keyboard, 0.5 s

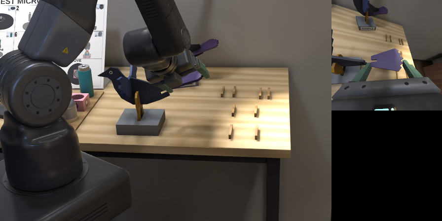R 21 492 1262, 40 63 66, 90 -39 -17, 91. Base. Camera 633, -3 41 91, 100 6 0

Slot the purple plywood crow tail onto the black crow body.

> a8 f4 w1 k1 x14
